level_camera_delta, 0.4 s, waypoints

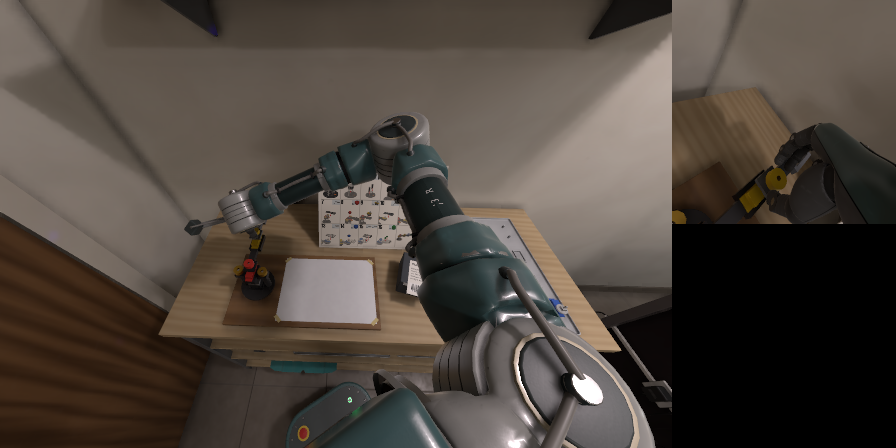R -241 512 408, -2 100 7, -37 -8 93, 30, tips 15 25 124, 24 69 125, 6 70 125, -10 41 62, -22 39 56. Base. Head -29 50. Camera 697, 0 77 64, 100 0 0

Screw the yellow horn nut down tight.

R502501501498419501501t500500500i500500500m500500500r500500503l500500502 B500500500 E500500
